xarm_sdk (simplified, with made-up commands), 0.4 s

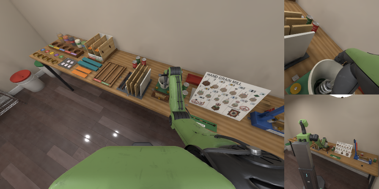R 643 -192 189, -2 0 -100, 99 -11 -2, 96, tips 15 -19 119, 21 110 121, 4 109 124, -13 108 121. Base. Head 0 58. Camera 119 0 803, 53 0 -85, 0 -100 0
arm.set_servo_cartesian([643.4, -191.8, 188.9, -179.1, -0.1, 83.9])
arm.set_gripper_position(850)
arm.move_thumb(14.9, -19.3, 119.2)
arm.move_index(21.1, 110.2, 121.4)
arm.move_middle(4.0, 109.4, 123.9)
arm.move_ring(-12.6, 107.7, 121.1)
base.move(0.0, 0.0, 0.0)
head.move(0.0, 57.9)

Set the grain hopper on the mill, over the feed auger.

arm.set_servo_cartesian([643.4, -191.9, 186.0, -179.6, -0.1, 83.9])
arm.move_thumb(13.8, -13.3, 121.2)
arm.move_index(20.0, 103.2, 124.4)
arm.move_middle(5.0, 104.4, 124.9)
arm.move_ring(-11.7, 104.7, 122.1)
